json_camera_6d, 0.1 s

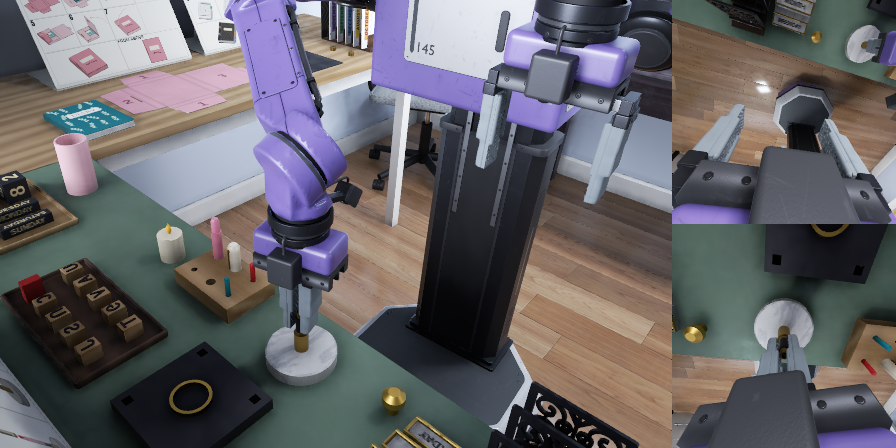R -42 110 661, -3 84 55, -90 -26 35, 12. L 191 -52 518, -3 84 55, -79 -35 50, 94. Base. Camera 528, 3 -83 -55
{"right": {"position": [-0.042, 0.110, 0.661], "rotation": [-0.438, 0.479, -0.761, -0.899, -0.263, 0.351], "gripper": 0.012}, "left": {"position": [0.191, -0.052, 0.518], "rotation": [-0.613, 0.419, -0.670, -0.789, -0.355, 0.501], "gripper": 0.094}, "base": [0.000, 0.000, 0.000]}

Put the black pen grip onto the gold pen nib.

{"right": {"position": [-0.042, 0.115, 0.663], "rotation": [-0.437, 0.484, -0.758, -0.899, -0.262, 0.351], "gripper": 0.000}, "left": {"position": [0.190, -0.050, 0.516], "rotation": [-0.613, 0.421, -0.668, -0.789, -0.355, 0.501], "gripper": 0.094}, "base": [0.000, 0.000, 0.000]}
